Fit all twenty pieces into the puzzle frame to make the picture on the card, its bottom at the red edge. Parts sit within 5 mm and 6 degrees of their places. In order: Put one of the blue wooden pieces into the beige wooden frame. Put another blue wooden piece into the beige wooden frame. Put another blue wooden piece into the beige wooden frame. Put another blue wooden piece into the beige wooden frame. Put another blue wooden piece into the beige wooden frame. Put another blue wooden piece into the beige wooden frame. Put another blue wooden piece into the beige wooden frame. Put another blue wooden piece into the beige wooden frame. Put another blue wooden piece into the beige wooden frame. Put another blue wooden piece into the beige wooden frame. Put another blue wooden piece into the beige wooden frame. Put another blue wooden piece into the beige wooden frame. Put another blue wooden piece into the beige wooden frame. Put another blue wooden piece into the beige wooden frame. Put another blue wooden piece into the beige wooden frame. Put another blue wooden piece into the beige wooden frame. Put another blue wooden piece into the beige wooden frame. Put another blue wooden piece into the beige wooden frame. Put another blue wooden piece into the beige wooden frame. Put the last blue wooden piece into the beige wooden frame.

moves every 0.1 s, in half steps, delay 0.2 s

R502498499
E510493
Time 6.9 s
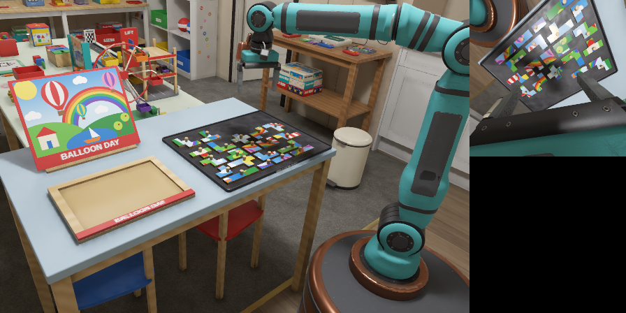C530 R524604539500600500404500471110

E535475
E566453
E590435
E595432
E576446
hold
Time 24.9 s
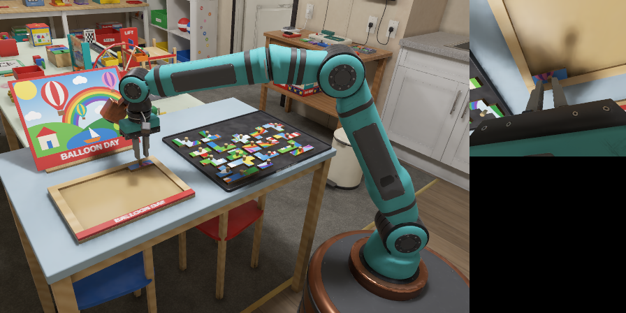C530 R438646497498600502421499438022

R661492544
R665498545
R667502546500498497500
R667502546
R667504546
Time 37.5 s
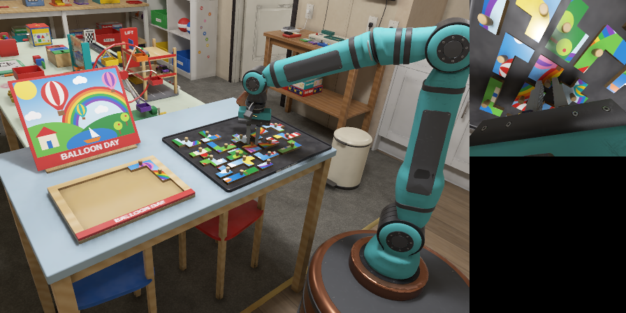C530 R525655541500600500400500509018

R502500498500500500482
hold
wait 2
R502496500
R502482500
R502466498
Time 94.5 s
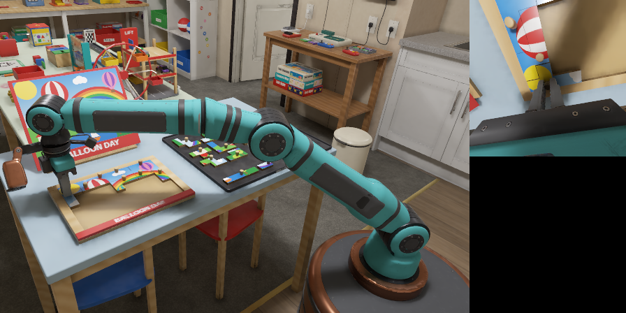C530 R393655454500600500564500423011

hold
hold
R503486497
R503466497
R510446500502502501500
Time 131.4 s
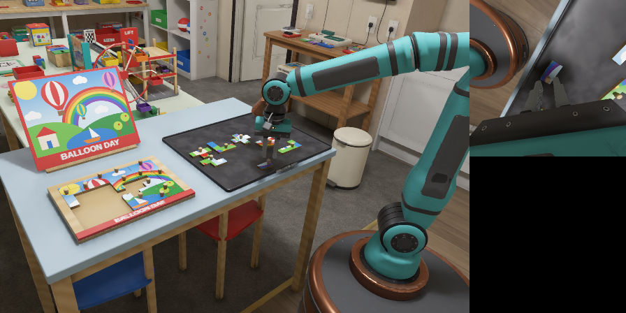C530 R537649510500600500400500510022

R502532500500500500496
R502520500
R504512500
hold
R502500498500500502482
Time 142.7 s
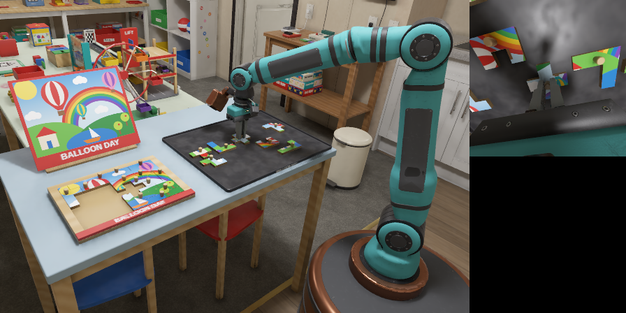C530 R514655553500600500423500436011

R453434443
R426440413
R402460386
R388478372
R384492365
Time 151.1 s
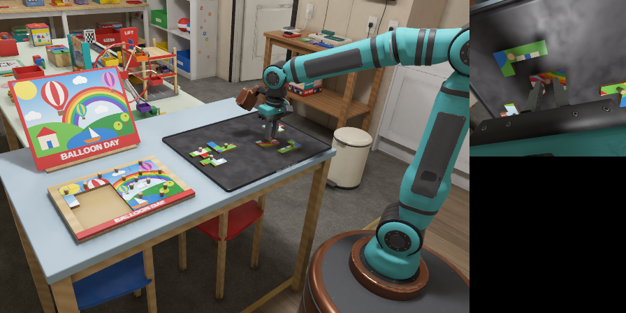C530 R541651546500600500423500436022

hold
R501504498
R501500498500500500482
hold
hold
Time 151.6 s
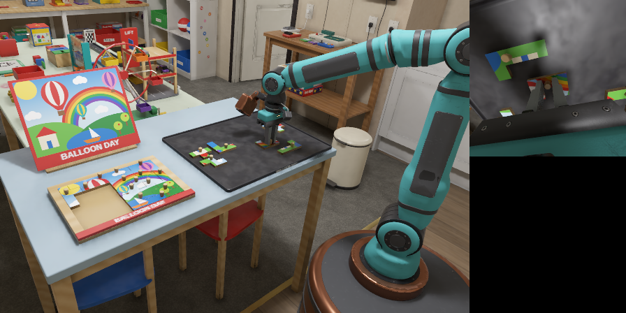C530 R541656546500600500423500436018

hold
R501496498
R501484498
R500466497
R492446491502496501500
R477434478502490501500
R443434456500478500500
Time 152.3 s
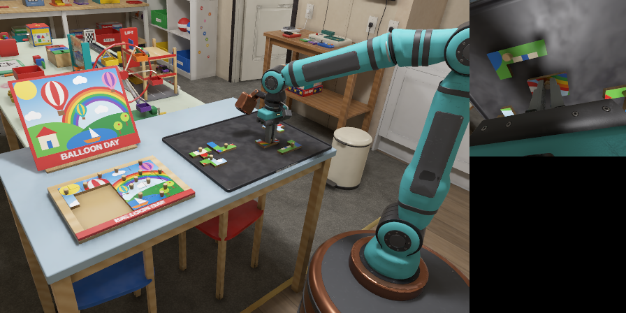C530 R541653546500600500423500436011

R408442432500466500500
R380460412500456500500
R363478400499448501500
R355492393499446501500
R353498391498444501500
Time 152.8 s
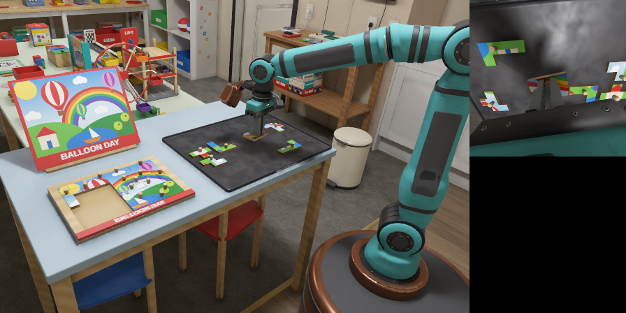C530 R527643535500600501436501423011

R353500391498444501500
R352500389498444501500
R351500390498444501500
R351500390498444501500
R353500390498444501500
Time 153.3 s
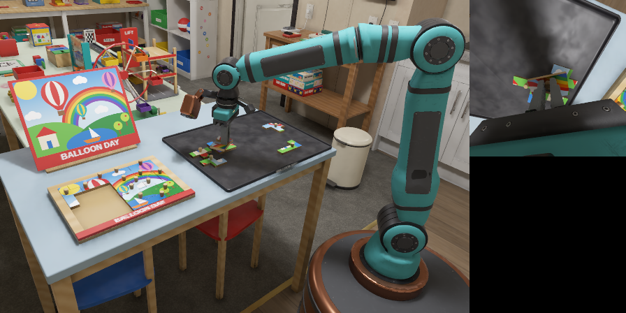C530 R497642515500600501469501405011

R352500391498444500500
R352500391498444502500
R351500391498444502500
R351500390500444502500
R353500389500444500500
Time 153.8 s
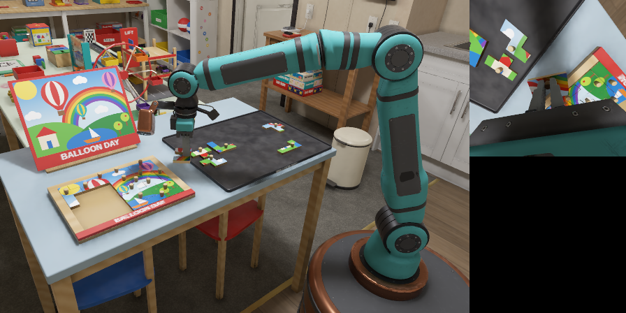C530 R468642493500600500507500400011

R352500391500444500500
R353500392500444500500
R358500396497446501500
R372502405499452502500
R399512426499462502500
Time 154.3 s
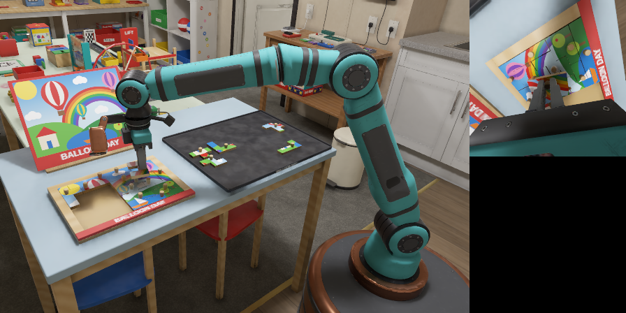C530 R439643472501600501544500410011

R430524447499474502500
R462534471
R484538488
R497534495500498500500
R501526498
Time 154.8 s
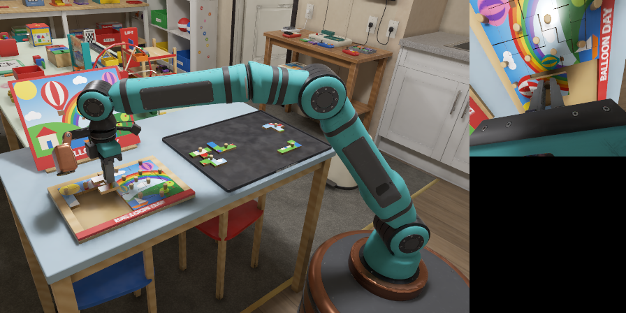C530 R421647460500600500562500422011

hold
hold
R503498500
hold
hold
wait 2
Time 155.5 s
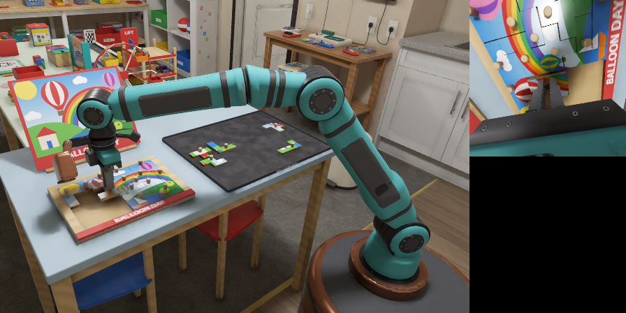C530 R421651460500600500563500422011

R503498497
R503500497
R503504497499498502500
R501508498
R503510500
R504510501
R506508502
R505506504
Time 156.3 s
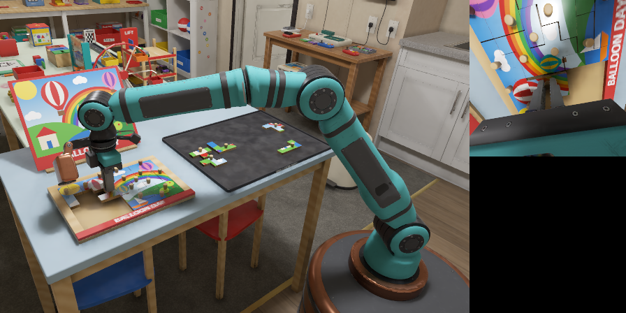C530 R421653459500600500564500423011

hold
hold
hold
R501498498500500500510
R501498498500500500507
hold
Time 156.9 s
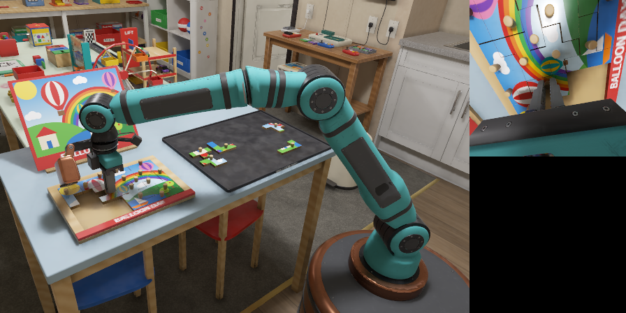C530 R421654460500600500564500423011

hold
R504492498
R504474498
R504454501
R514440509502504501500
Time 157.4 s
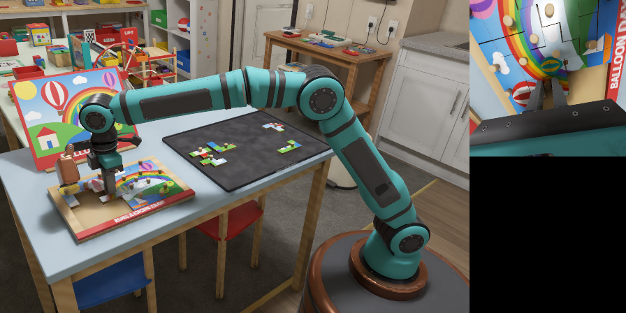C530 R421654460500600500564500423018

R528438523500508500504
R557448550500520500500
R584460578500528500500
R610474603500538500500
R625486615500542500500
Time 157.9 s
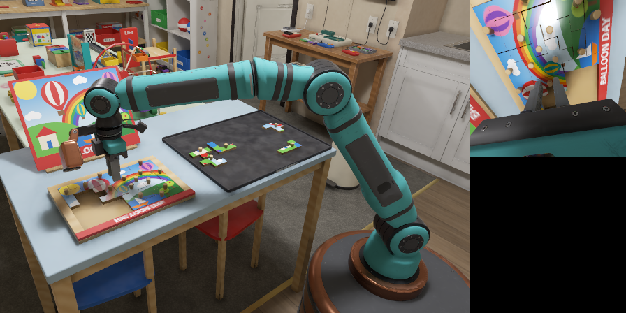C530 R426645464500600500559500419022

R633496622500546500500
R635500624500548500500
R636502624503548499500
R636502625503546499500
R635502625503546499500
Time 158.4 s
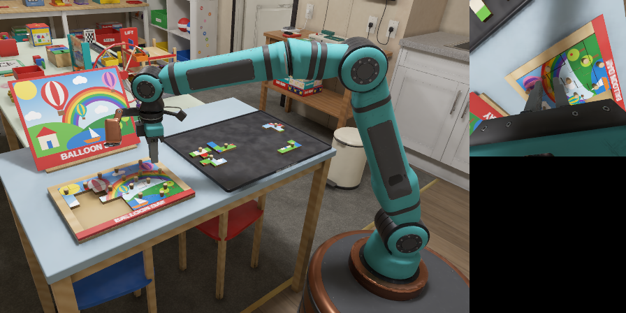C530 R450643487499600499533499406022

R636502626500546500500
R636502626500546500500
R637502624500546500500
R636502623502546498500
R635502624502546498500
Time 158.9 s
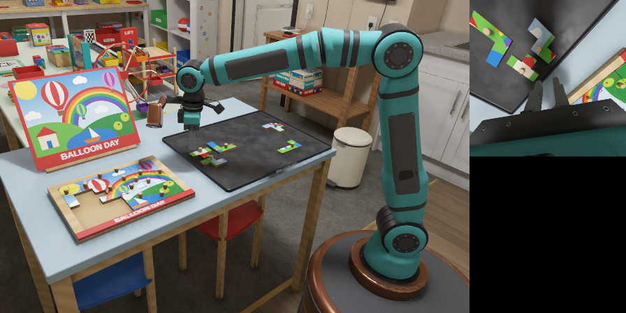C530 R477644512499600499502499400022

R634502626502546498500
R635502626502548500500
R635502625502548500500
R634502624502548499500
R634502627502546499500
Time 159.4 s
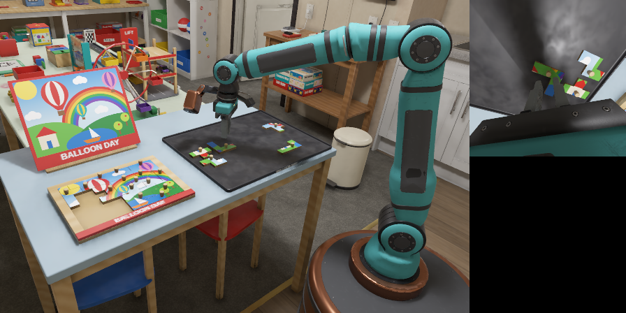C530 R503645537500600499470499405022

R635502627502546499500
R636500626502546499500
R634500625502546499500
R629506623502544499500
R620514612502540499500
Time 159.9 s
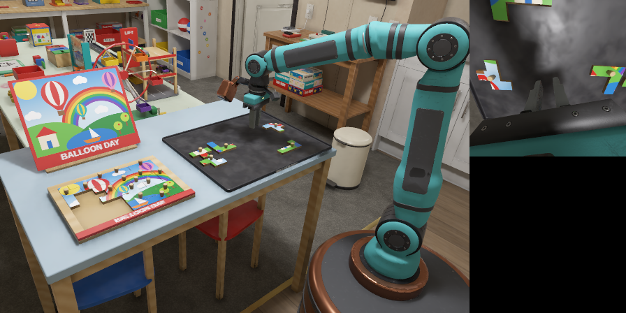C530 R529646562499600500441499419022

R595518590501532499500
R568516562501522499500
R535510535
hold
hold
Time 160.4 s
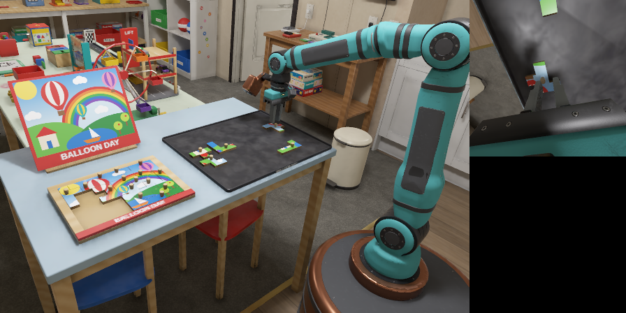C530 R549649580499600500424499436022

hold
R503496500
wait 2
R501512498
R501528498
R501536498
R503532500500500500496
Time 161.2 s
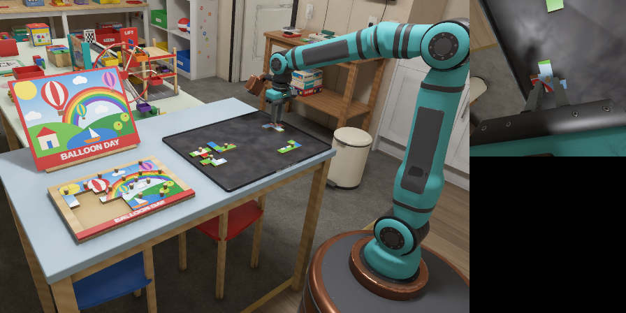C530 R550650582500600500423500436022

R503520500
R503510500
R501504498
hold
hold
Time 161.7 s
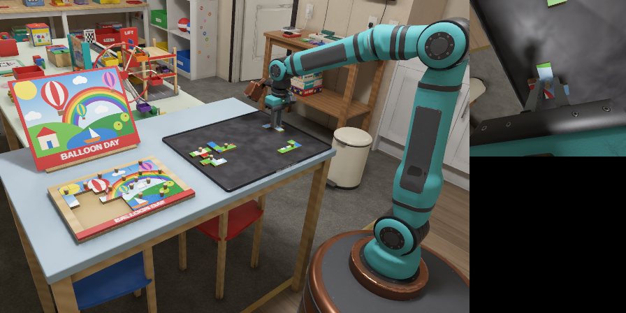C530 R550656582500600500423500436022

R501498498500500500482
hold
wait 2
R503496500
R503482500
R500466497
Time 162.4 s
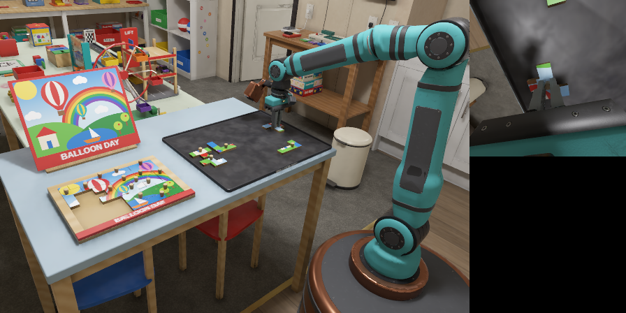C530 R550656582500600500423500436011

R490446490
R476434475
R448432450
R420440421
R395460398
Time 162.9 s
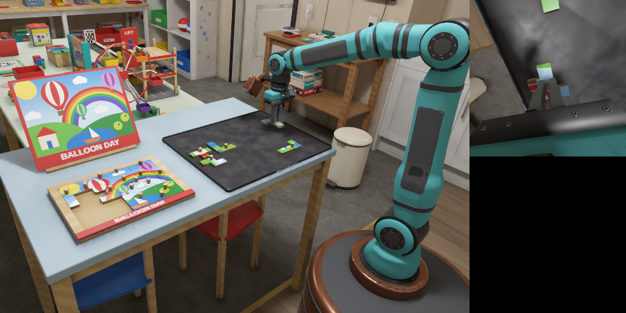C530 R548648580500600500423500436011

R380478382
R372492376
R369498373
R369500373
R369500373
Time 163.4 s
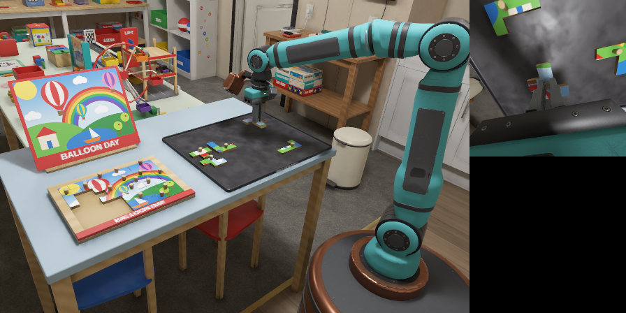C530 R527642560501600501423501436011

R369498373
R369498373
R369498373
R369500373
R369500373
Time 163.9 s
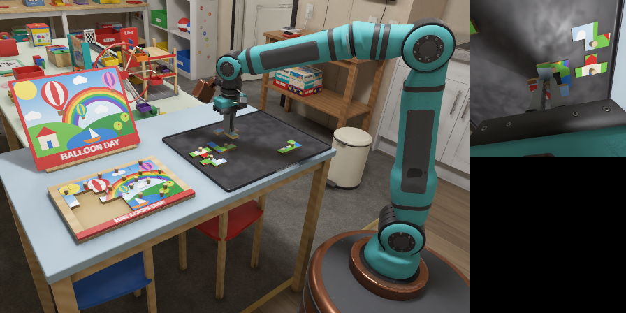C530 R501642535501600501423501436011

R369500373
R369500373
R369498373
R366498373
R366500373
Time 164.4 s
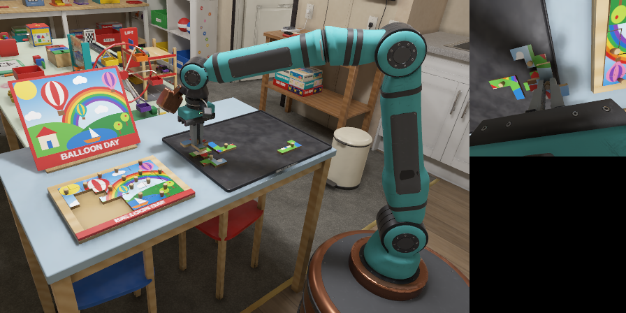C530 R475642511501600500423501436011

R369500373
R369500373
R369498373
R369498373
R369500373
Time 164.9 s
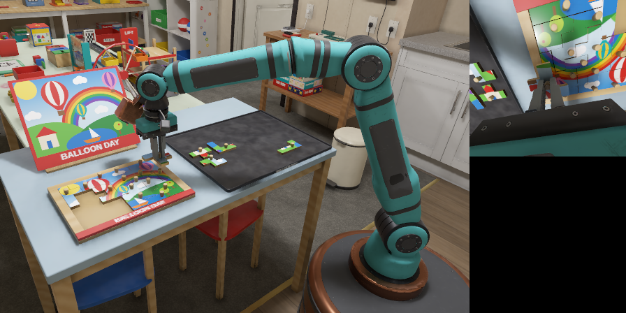C530 R448642486501600500423501436011

R370500374
R376500380
R386500390
R412510412
R439522439
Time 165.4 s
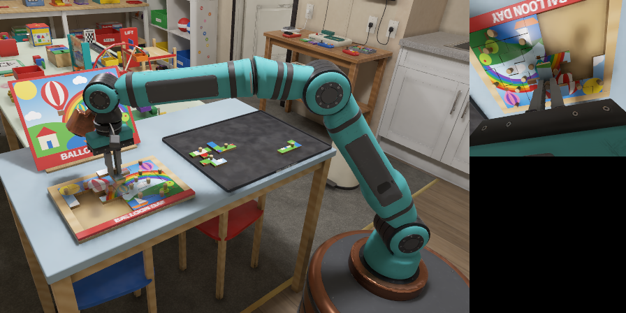C530 R422643462500600500423501436011

R468534466
R486540486
R497534495
R501526498
hold
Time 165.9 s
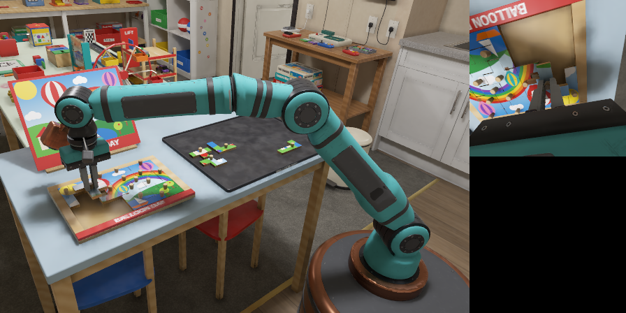C530 R412648452500600500423500436011

hold
hold
hold
R503502500
R503506500502498501500
R501510498
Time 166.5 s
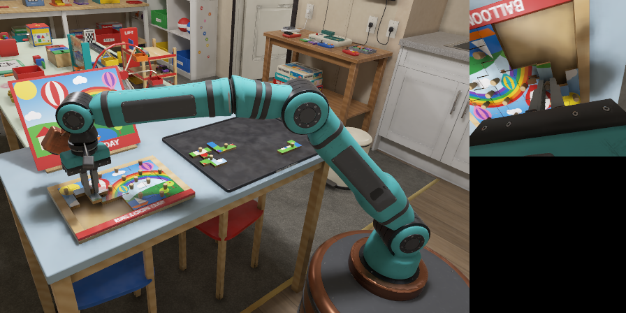C530 R412651452500600500423500436011

R501510498
R501508498
R502508501
R502508501
R502506501
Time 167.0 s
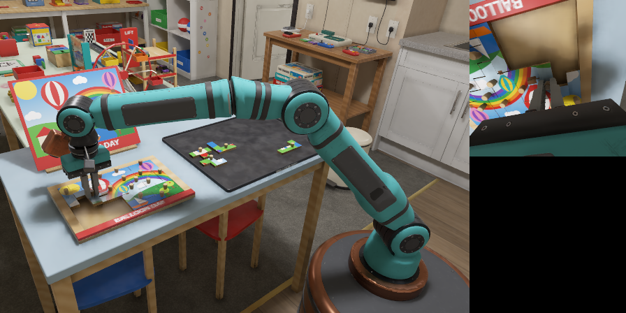C530 R412653452500600500424500436011

R503504500
hold
hold
R501496498
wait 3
R503496500500500500510
R503498500500500500507
hold
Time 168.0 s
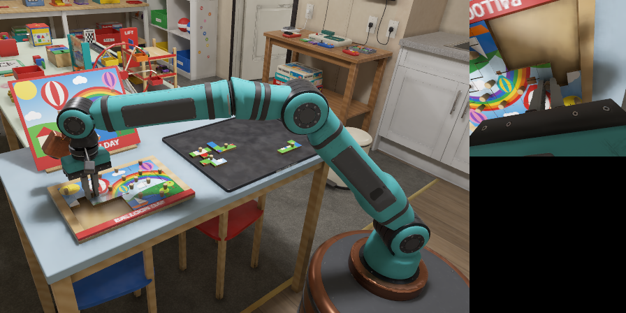C530 R412654452500600501424500436011

hold
R501496498
R504480498
R504460498
R512444505
R524436515500500500504
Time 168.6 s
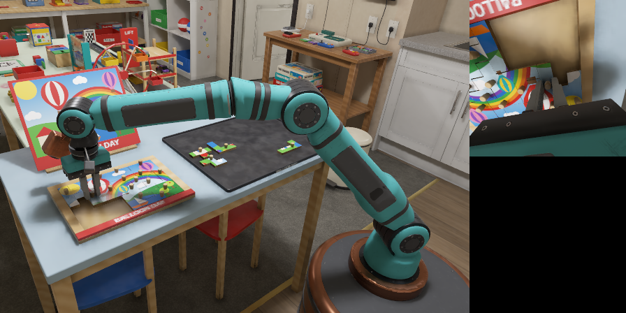C530 R412654452500600500424500436018

R551446538
R580456560
R609472582
R626484593
R636496599
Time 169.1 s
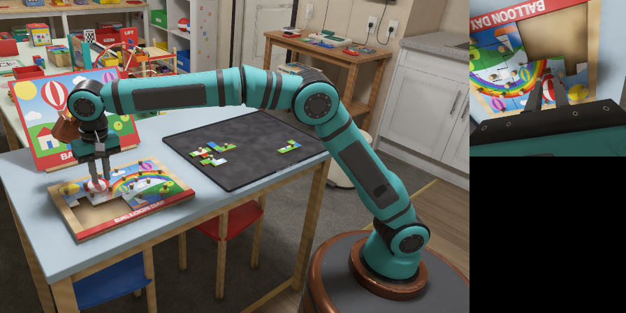C530 R419644458500600500423500436022

R639504602
R639508602500502500500
R639508605
R638508603
R640506604
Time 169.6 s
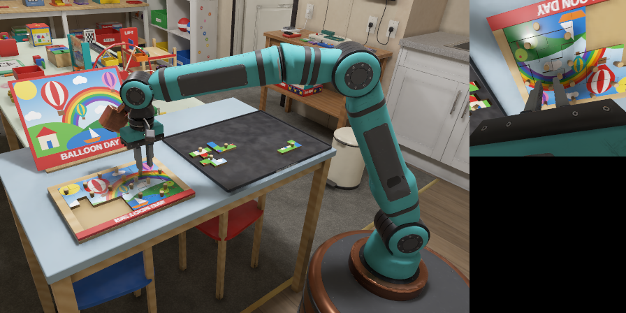C530 R446644478500600500423500436022

R639506602
R639504602
R633508600
R627514594
R602518577
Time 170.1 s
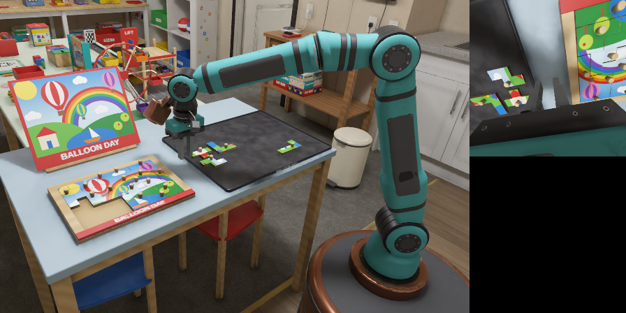C530 R472646499500600500423499436022

R575516554
R543510530
hold
R507500504
hold
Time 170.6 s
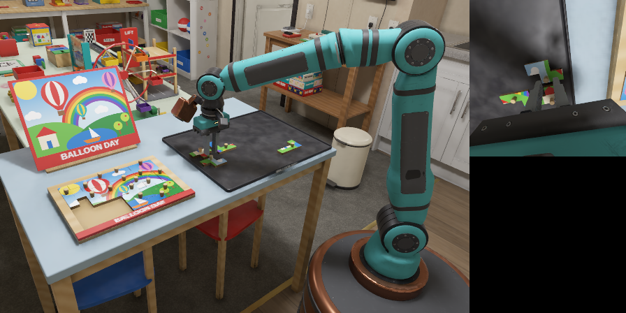C530 R489649511500600500423500436022

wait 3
R501512498
R501528498
R501536498
R501532498500500500496
R503520500
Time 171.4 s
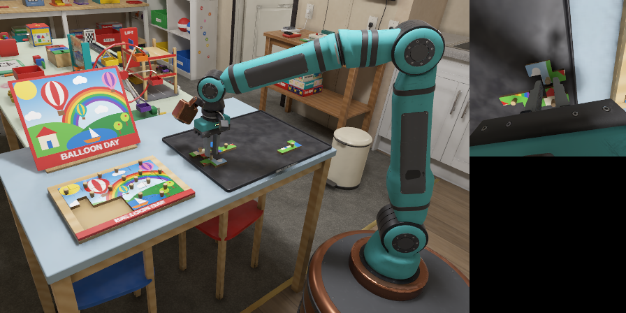C530 R489652512500600500423500436022

R503510500
R503504500
R501500498500500500482
hold
hold
